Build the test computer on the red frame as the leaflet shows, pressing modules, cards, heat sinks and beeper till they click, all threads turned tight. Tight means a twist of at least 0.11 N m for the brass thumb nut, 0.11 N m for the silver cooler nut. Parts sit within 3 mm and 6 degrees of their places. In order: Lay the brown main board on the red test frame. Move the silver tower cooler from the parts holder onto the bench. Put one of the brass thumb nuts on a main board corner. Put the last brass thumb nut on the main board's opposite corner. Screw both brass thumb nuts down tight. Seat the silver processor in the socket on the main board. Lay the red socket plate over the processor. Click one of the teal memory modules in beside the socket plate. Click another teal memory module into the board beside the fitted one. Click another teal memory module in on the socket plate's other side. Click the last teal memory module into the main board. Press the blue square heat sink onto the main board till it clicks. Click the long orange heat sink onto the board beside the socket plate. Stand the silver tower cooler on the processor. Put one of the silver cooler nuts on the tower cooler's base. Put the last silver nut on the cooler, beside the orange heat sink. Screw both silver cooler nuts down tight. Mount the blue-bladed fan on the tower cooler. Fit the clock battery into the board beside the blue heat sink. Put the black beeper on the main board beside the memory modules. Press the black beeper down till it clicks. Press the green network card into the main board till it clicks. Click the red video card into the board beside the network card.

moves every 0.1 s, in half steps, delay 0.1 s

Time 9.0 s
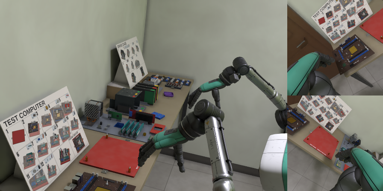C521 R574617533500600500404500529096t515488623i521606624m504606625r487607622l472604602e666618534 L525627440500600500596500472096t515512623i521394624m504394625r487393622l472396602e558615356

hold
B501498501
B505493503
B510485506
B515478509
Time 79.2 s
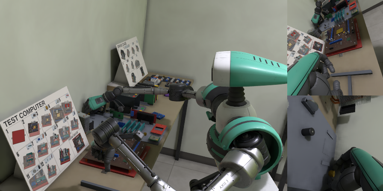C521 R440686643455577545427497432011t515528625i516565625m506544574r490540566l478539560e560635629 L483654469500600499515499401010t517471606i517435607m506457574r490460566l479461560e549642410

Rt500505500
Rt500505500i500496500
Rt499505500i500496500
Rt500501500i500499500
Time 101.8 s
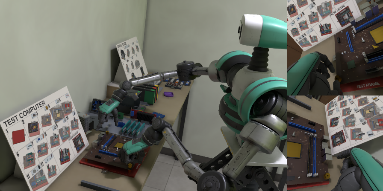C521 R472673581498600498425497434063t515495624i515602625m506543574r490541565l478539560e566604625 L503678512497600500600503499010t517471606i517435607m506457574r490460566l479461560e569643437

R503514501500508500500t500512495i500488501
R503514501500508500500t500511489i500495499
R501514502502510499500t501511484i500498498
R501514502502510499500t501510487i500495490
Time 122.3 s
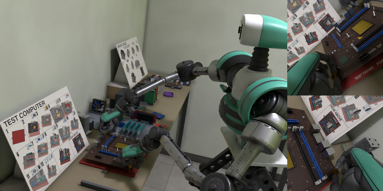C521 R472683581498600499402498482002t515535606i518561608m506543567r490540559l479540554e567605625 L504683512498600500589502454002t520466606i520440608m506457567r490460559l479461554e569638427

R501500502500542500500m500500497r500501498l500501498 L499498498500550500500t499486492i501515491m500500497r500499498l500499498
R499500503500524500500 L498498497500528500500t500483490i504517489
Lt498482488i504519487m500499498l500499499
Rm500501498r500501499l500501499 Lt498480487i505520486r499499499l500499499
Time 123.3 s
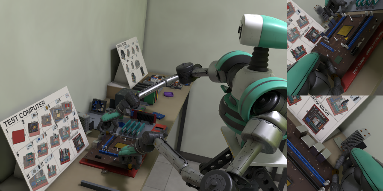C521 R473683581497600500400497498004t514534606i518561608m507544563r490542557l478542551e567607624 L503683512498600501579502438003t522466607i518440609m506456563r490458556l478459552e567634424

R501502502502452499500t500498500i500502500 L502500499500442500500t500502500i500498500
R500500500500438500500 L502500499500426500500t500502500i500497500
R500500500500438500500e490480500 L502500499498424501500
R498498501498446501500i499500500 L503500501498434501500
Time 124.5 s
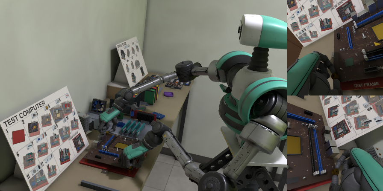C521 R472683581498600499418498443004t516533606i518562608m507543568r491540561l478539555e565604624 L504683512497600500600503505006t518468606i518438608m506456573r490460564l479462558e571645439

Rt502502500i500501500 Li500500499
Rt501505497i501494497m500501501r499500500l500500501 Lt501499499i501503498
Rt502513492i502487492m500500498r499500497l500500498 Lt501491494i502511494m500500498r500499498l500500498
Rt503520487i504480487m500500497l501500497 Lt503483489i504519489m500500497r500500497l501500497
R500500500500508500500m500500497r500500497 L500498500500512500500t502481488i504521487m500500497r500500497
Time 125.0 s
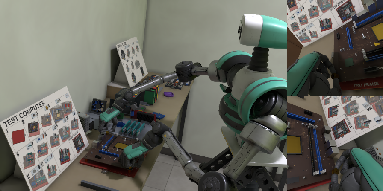C521 R472683581498600498418498443002t517535606i518561607m507543572r490540564l478539558e565604624 L504683512497600500600503505003t518466606i518439608m507456573r490460565l478461558e571645439

R501500502502530499500t503520488m500500497r500500497l501501497 L500498500497538499500t503480488m500500497r500500497l501499497
R503500501502550499500m500500497e508494509 L498500501497562499500t502482490i504518489m500500497r500500497
R503500501500560500500i504480487m500500497r500500497l500500498 L499500503500574500500t500487493i503514492m500500497r500500497l500500498
R501500502498562501500t505518489i504481489m500500497r500501497l500500498 L499500503502574499500t497490494i502511494m500500497r500500497l500500498
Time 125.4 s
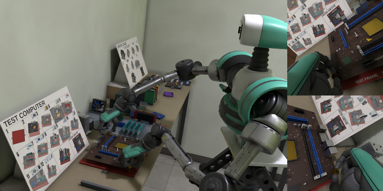C521 R473683581498600500404498471002t514535606i519561608m507543568r490540560l479540555e566604625 L503683512497600499594502466002t521466606i521440608m507456568r490460561l479460555e569640430

R499500503498554501500t507520487i504480487m500500497l500501498 L499500503502564499500t497488493i500513492m500500497l500500498
R501500502500542500500m500500497r500501497l500501498 L500500500502550499500t498485491i497513492m500500497r500499497l500499498
R501500502500524500500l500501498 L497500495500526500500t501483490i502516490m500500497l500499498
Rm500501498r500501498 Lt501481488i503517488m500499498
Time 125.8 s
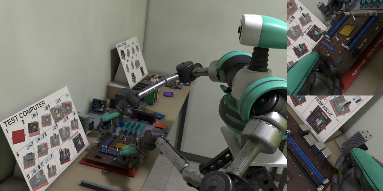C521 R473683582497600500400497501002t514535606i518560608m507543564r490541557l478541552e567606624 L503683512498600501576502435002t521466607i521442608m507456564r490459558l479459552e567635424

L499502498500502500500t499479485i501519486m500499498r499499499l500499499
L498500497i503519486
Lr500499499
Rt505515492i503486492r500501500l500501500 Lt500484491i502514491
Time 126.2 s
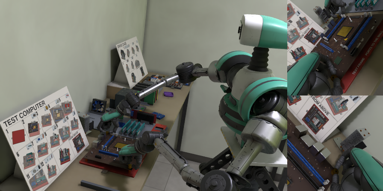C521 R473683582497600500400497501002t514535606i518560608m507544563r490542556l478541551e567606624 L504683513498600501575502434003t520466607i519441608m507455563r490459557l478458551e567634424

R500500500500498500500t502504498i501495498r500501500l500501500 L497500495498494501500t500495498i501505498
R501500497500490500500t499499500i499500500r500499500l500499500 L497500495497484499500t500501500i500499500r500501500
R501502494501466497500t499498500i499501500r500499500l500499500 L499502496499456498500t500502500e507518517
R501502497501444497500t500498500i499502500 L499502496500432500500t500503500i499497500
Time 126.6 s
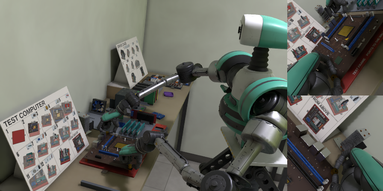C521 R473684581498600500401498489004t514534606i518562608m507544563r490542556l478541551e567605624 L504683512498600500585502447004t520467607i519440608m507455563r490459556l478458551e568636426

R500500500500438500500e494478502 L501500497500426500500
R499498503499442503500 L502498499498428501500
R497496502499454503500 L503498501498440501500i500499500m500500502r500500501l500501501
R497498499498466501500 L501500502498456501500t499500499m500501506r500501504
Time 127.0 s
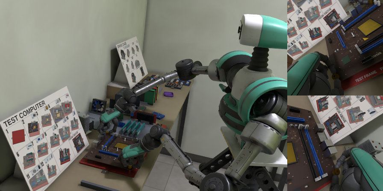C521 R472684581498600499413498450006t514533606i518563608m507544563r490542556l478541551e565603624 L504683512497600500600503494008t520469607i519438609m507455563r490459557l478458551e571643436

R499496498498480501500 L501500502498476501500t498500499l500501501
R500498500500492500500m500500501 Lm500501505r500500504l500500502
L500500500500498500500i499500499m500500504r500499503l501501505
Lt499500500m500500504r500499503
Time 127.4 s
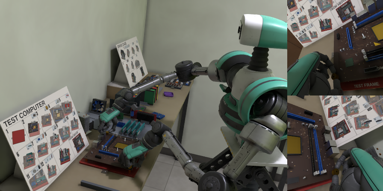C521 R472683581498600499418498442006t514533606i518563608m507544563r490542556l478541551e565604623 L504683512497600499600503505007t519469606i519437608m507457569r490460561l478459553e571645439

Rt503501500i500499500m500499505r500499505l501499505 Lt499499500i500502499m500500504r500500505l501501505
Rt503504500i500495500m500499510r500499510l501498508 Lt499495500i500505500
Ri501495500
Rt501500499i500499499 Lt500498500i500501500
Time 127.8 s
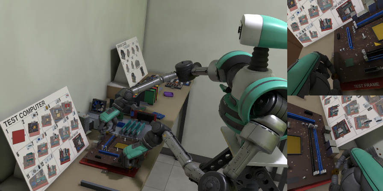C521 R472683581498600499418498443003t517534607i518561609m507543572r490540565l478539558e565604623 L504683512497600499600503505004t517467607i518440608m507457574r490460566l479461559e571645439

Rt502508495i502491494m500501500r500500499l500501500 Lt501492496i502508495m500500499r500500498l500500499
Rt502517490i503484489m500500497r500500497l501500497 Lt502484491i503516490m500500497r500500497l500500497
Rt503520488i504481487l501501497 Lt503480487i504519487
R502500499500518500500m500500497r500500497 L500498500500522500500m500500497r500500497l501500497
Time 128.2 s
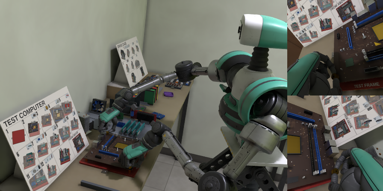C521 R472683582498600499418498443002t518535606i520561608m507543571r490540563l479539557e565604623 L504683512497600499600503506003t518466606i520440608m507457571r491460564l479461557e571645439

R503500498499540498500t502520488i502480487m500500497r500500497l501501498 L498500501500550500500t502479486i502520486m500500497r500500497
R503500498500554500500m500500497l500500498e508496509 L500500500500566500500t502480488i503519488m500500497l501499498
R502500499500560500500m500500497r500500497l500500498 L500500500502572499500t501480487i504520487m500500497r499500497l500500498
R501500502500558500500t506520487m500500497l500500498 L499500503502570499500t499479486i504521486m500500497l500500498e483460451
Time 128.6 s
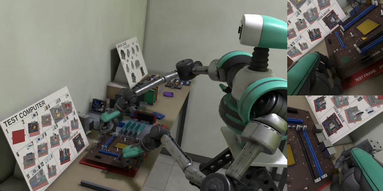C521 R473683581498600499403498475002t513535606i519561608m507544567r490540560l479540554e566603625 L503683512498600500593502462002t522465606i518440608m507457568r490460561l479460554e570639429

R499500503500550500500m500500497r500501497l500501498 L499498503500560500500m500500497r500500497l500500498
R499500503500536500500 L499498503500542500500t497481488i504519487m500500497r500499497l500499498
R501500502500518500500t508520487m500501498l500501498 L501498502502522499500t498479487i505521486m500499498
Rm500501498r499501498 Lm500499498l500499499
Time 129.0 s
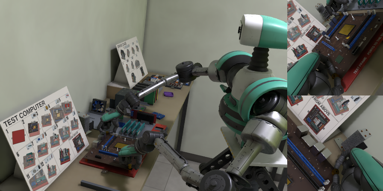C521 R473683581498600500400498501002t513535606i519560608m507544564r490541557l479541552e566605624 L503683512498600501576502435002t522465607i518440608m507456564r490459557l479459552e567634424

Lt497480486i505521485m500499499r500499499l500499499
hold
L501500502500498500500t498488493i503513493
L501500502498496501500t500499500i500502500r500501500l500501501
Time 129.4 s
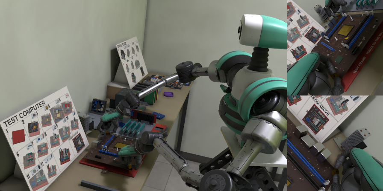C521 R473683581498600500400498501002t513535606i519560608m507545563r490542556l478541551e566605624 L503683512499600501576502435003t522465607i518440609m507455563r490458556l478458551e567634423

L501500502498480501500t500501500i499499500
L503500501500448500500t500502500i499498500
L502500499500424500500t500502500i499498499
Rt509521487r500501500 L502500499498416501500t500502500i500498500
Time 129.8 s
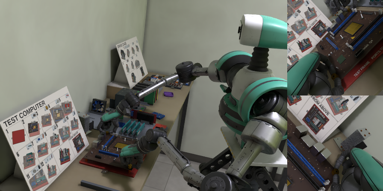C521 R473683581498600500400498501002t513535606i519560608m507545563r490542556l478541551e566605624 L504683512498600501593502464006t522467607i518438609m507455563r490459557l478459552e569639429

L500500500498426501500t500501500
L500498500498446501500
L500498500498468501500t499500500m500501503r500500502l501500501
R500500500 L500500500498486501500t498500499i500500499m500501506r500499504l500500503
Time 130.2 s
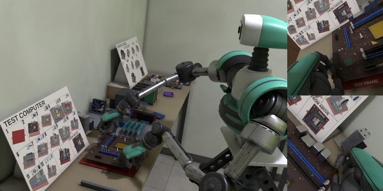C521 R473683581498600500400498501002t514535606i519560608m507545563r490543556l478541551e566605624 L504683512498600500600502504007t522469607i518437609m507456564r490460557l478459552e571645439

Lt497500499m500500506r500500505l500501503
Lt497500500m500500506l501501506
Lm500500505l501501504
Lt498495500i500505500m499500505r500500505l501501504
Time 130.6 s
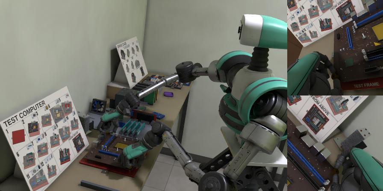C521 R473683581498600500400498501002t514535606i519560608m507545563r490543556l478541551e566605624 L504683512497600499600503505007t518468607i518437608m507456572r490460562l479461558e571645439

Rt510521486i503480487 Ll500500502
Lt500498500i501505500m500500501
Lt501495496i501506496m500500499r499500500l500500499
Lt502486492i503513491m500500497r500500497l500500497
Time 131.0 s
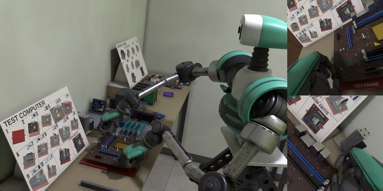C521 R473683582498600500400498501002t515535606i519560608m507545563r490543556l478541551e566605624 L504683512497600499600503505003t518466606i518440608m506456573r490460566l479461559e571645439

Lt503479487i505519486m500500497r500500497l501500497
L500498500500514500500i504519487m500500497r500500497e493490483
L500498500500544500500t502479487i504520486m500500497r500500497l501499498
L499500498500568500500m500500497r500500497l500500498
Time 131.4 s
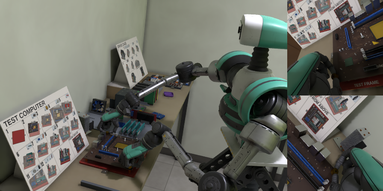C521 R473683582498600500400498501002t515535606i519560608m507545563r490543556l478541551e566605624 L504683512497600499599502484003t520466606i518440608m506456569r490460562l479460556e570643435

L498500501500578500500m500500497r500500497l500500498
L498500501500574500500m500500497r500500497l500500498
L499500503503562501500
L498498501503542501500i505521486m500500497r500499497l500499498
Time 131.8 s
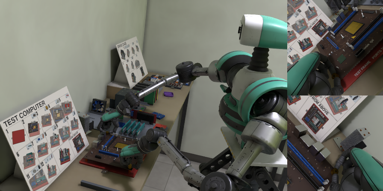C521 R473683582498600500400498501002t515535606i519560608m507545563r490543556l478541551e566605624 L503683512498600500582502442003t522466606i518440608m506456566r490460559l479460553e568636425

L498498501502520499500
L500500500500506500500
Lm500499498r499499499l500499499
L500500500
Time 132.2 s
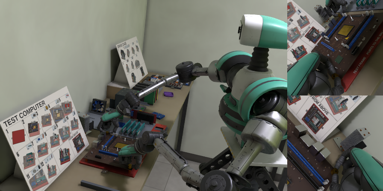C521 R473683582498600500400498501002t515535606i519560608m507545563r490543556l478541551e566605624 L503683512498600501576502435003t523466607i518440609m506456563r490459557l478459552e567634424

Lt498488493i503513492m500499500r500499500
L500500500500496500500t500499499i500501499m500501501r501501500l500501501
L501500502500478500500t500501500i500499500
L503502501500448500500t500502500i499498500e510524525
L502500499500426500500t500503501i499498500
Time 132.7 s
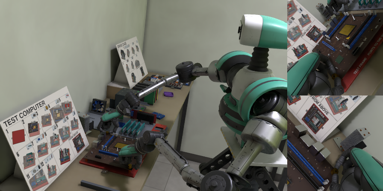C521 R473683582498600500400498501002t515535606i519560608m507545563r490543556l478541551e566605624 L504683512498600500587502450004t523467606i518439609m506456564r491459557l478460552e568637426

L501500497500418500500t500502500
L502498499498426501500i500499500
L502498499498446501500t499500500i500499500m500500503r500501502l501500502
L500500500498466501500t498500500m500500505l501501503
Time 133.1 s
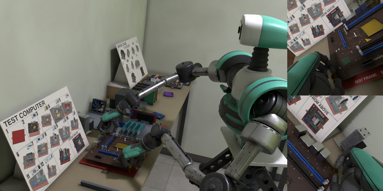C521 R473683582498600500400498501002t515535606i519560608m507545563r490543556l478541551e566605624 L504683512498600500600502496007t523469607i518437609m506456564r491459557l478460552e571644437

L499500498t497500500m500500505l501501504
Lt497500500m500500505r499499504l500501504
Li500500499m500500505r499500504l500500503
Lt498500500r500501503l500500502
